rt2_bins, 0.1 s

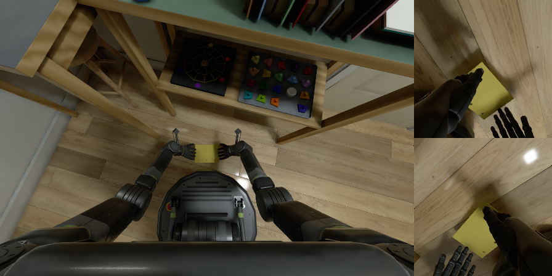R 385 -34 163, 1 96 -30, 1 -30 -96, 28, tips 55 104 74, 26 141 100, 4 153 102, -17 145 97, -40 122 85. L 385 33 164, -1 -96 -30, 0 -30 96, 29, tips 56 -104 74, 26 -141 100, 4 -154 101, -18 -145 97, -40 -123 85. Base. Head 0 52. Camera 278 0 1025, 21 0 -98, 0 -100 0

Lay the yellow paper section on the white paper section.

0 128 128 137 128 128 128 221 128 128 128 128 128 128 129 128 128 128 128 128 128 128 128 128 128 136 128 128 128 219 128 128 128 128 128 128 128 128 128 128 128 128 128 128 128 128 128 128 128 128
